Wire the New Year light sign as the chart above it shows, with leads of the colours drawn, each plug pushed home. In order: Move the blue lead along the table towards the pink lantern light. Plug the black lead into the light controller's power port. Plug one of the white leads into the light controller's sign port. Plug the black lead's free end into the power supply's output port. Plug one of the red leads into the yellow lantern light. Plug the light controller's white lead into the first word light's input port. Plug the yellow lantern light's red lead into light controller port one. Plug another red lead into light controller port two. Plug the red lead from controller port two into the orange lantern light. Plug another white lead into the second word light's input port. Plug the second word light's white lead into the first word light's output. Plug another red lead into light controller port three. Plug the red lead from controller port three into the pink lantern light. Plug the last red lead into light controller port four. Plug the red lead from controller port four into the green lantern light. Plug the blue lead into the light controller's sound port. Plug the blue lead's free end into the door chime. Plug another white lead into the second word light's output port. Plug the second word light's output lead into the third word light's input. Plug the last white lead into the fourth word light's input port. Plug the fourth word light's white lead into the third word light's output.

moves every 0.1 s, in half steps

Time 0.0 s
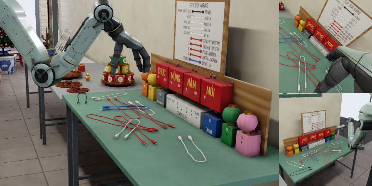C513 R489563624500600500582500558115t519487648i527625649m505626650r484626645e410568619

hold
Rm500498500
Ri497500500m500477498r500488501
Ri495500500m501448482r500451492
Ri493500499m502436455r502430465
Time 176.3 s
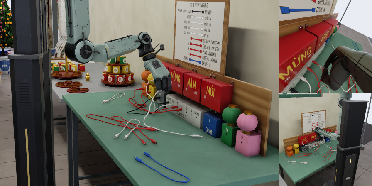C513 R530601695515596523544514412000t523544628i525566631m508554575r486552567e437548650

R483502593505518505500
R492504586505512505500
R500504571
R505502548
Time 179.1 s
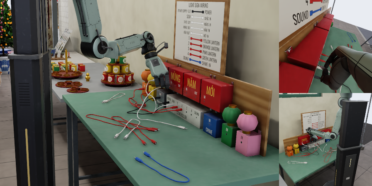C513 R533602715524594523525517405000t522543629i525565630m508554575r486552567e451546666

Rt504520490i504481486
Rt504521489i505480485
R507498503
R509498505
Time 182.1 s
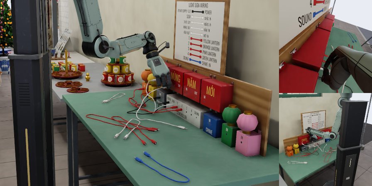C513 R535602716524594523525517405000t520545628i525566632m508554575r486552567e453546667

R500500500i501490494
R493498497t502509495m500499500
R487498494
R483500492
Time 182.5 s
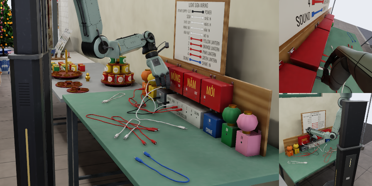C513 R534602716524594523525517405000t521543628i525566631m508554575r486552566e452546666

R481500493
R478500491
R478500491
hold
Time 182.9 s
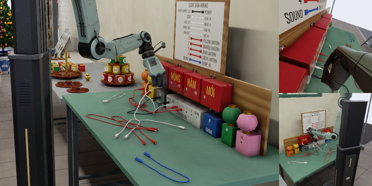C513 R529602714524594523525517405000t521543628i525566631m508554575r486552566e448547663

hold
R500500500
hold
hold
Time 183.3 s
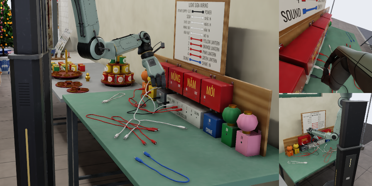C513 R529602714524594523525517405000t521543628i525566631m508554575r486552566e448547663

hold
hold
hold
Rt501510495m500500501r500500501
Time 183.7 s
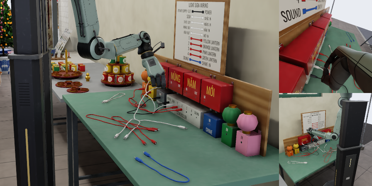C513 R528602714524594523525517405000t521543628i525566631m508554575r486552566e448547663

hold
R487498496
R464494489
R441494482
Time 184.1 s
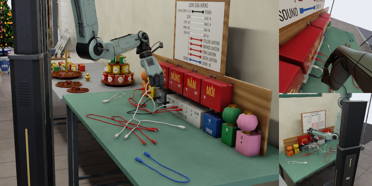C513 R525601713524594523525517405000t520544628i525566631m508554575r486552567e446547661

R426496478500498500500t501511494i502490494
R422500481498488500500t502513493i503488493
R429506484496474501500t502515492i503486491
R438510489494466501500t502517490i502484490
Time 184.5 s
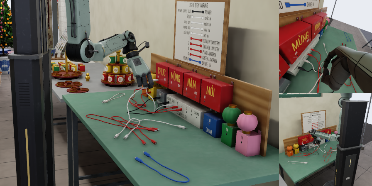C513 R509601709522595524534515407000t520544628i528565631m508554575r486552567e437548649

R447512494494462501500t503519488i500483489
R453514499494462501500t504521487i503481486
R458516500494462499500i504480486
R460516504494462499500
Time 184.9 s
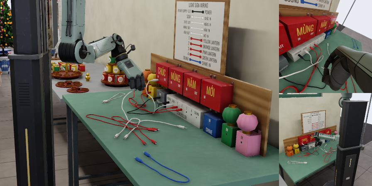C513 R498604708516596524559510420000t519544628i525566632m508554575r486552567e432548638

R462520505494462499500t504518489i504482488
R465522507496462499500t504520488i504480486
R467526509496462499500t504518489i504482488
R469528511495462497500t505520488i505480486
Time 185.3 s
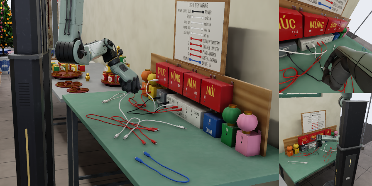C513 R490609710510597523580506440000t519544628i525566632m508554575r486552567e430546630

R470530515495462497500t504518489i504482488
R468532519497462496500t505520488i505480486
R469538521497462496500
R468546527497466496500
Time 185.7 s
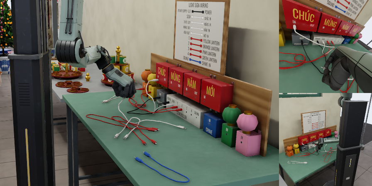C513 R482616714507597522594501465000t519544628i525566632m508554575r486552567e432545625

R469554535498474498500
R476558540500484500500
R487558538
R498548527
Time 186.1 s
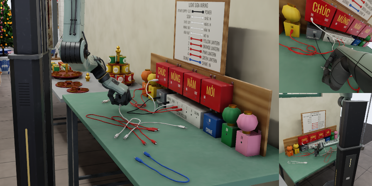C513 R477629721505597522598500478000t519544628i525566632m508554575r486552567e435547631

R500536512
R500522502500500500500
R500508500t504519489i504481487
hold
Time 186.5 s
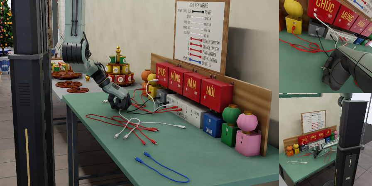C513 R477634723505597522598500478000t519544628i525566632m508554575r486552567e435547634

Rt504520488i505480486
Ri504480486
Rt502511495i502489494
Rt501500500i501500500
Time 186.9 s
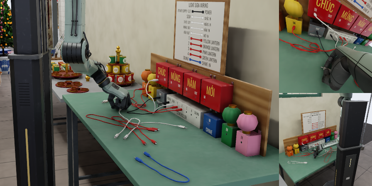C513 R477634723505597522598500478000t519544628i525566632m508554575r486552567e435547634

Rt500499500
Ri500501500
Rt500499500
Rt500499500i499502500
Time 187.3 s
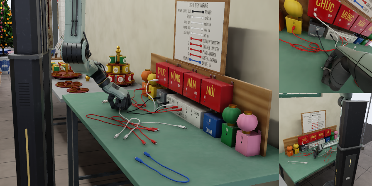C513 R477634723505597522598500478000t519543628i525567632m508554575r486552567e435547634

Rt500495500i499506500m500500501r500500501
Rt502490500i499512499m500499506r500498505
Rt502491501i498512499m500498509r500499506
Rt502496501i498509499m500498509r500499506
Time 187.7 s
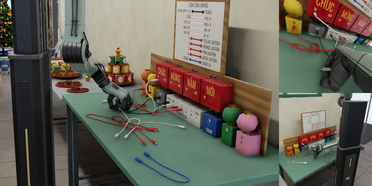C513 R477634723505597522598500478013t521534628i523579630m508552583r486551572e435547634

Rt501501501i499501500m500500507r500499506
Ri500497500m499501505r500498507
Rt501505498i501495498m500501502r500498504
Rt502513495i502488495m500500498r500499499
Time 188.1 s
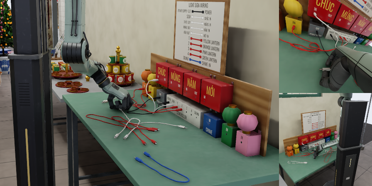C513 R477634723505597522598500478008t522537628i524577629m508553588r486549579e435547634

Rt502519491i503483491m500500496r500500496
R499484494t500495502i499502502m500500502r500500501
R498456486t499492503i499503503m500500503r500500502
R495448480t500494502i500502502m500500499r500500499
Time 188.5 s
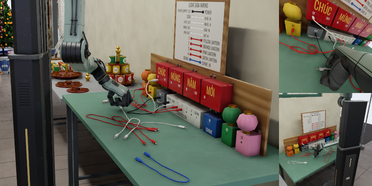C513 R477628721505597522598500478006t522538628i524574629m508552589r486549579e435547631

R495460480t500497501i500503501m500500501r500500501
R496478484t500499501
R499490494
Ri499501501
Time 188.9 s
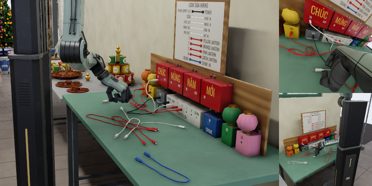C513 R476624719505597522598500478009t522536629i524576630m508552589r486548579e434546626

hold
hold
hold
R503508506498492500500
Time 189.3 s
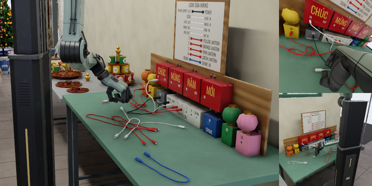C513 R476624719505597522598500479009t522536629i523577631m508552589r486548579e434546626

R508516511496482501500
R510520513494474501500
R510522513494468501500
R509524509494470501500
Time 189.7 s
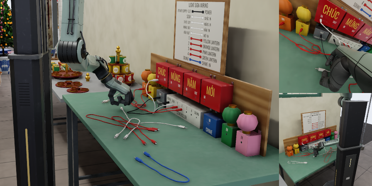C513 R478629722500598517600500499009t522536629i523577631m508552589r486548579e433546627

R507526505494478499500
R505526505498488498500
R503524504
R500514502
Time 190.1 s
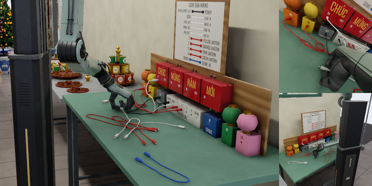C513 R479634722499599515600500507009t522536629i523577631m508552589r486548579e432546629

R500504502
R500502500500500500500
hold
Rt500502500i500498500
Rt500505500i501495500
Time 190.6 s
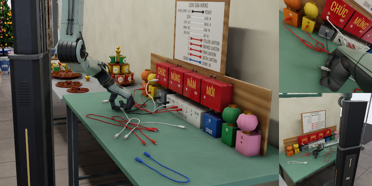C513 R479634723499599516600500507009t522537628i523576631m508552589r486548579e432546629

R502504500
Ri501495500
Ri500495500
Ri500495500
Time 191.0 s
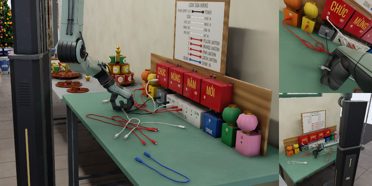C513 R479634723499599516600500507001t522541628i525570630m508552589r486548579e432546629

Rt500502500i500495500
Rt500502499i500497499
Rm500500498r500500499
Rt501504498i501497498r500500498
Rm500500497r500500497
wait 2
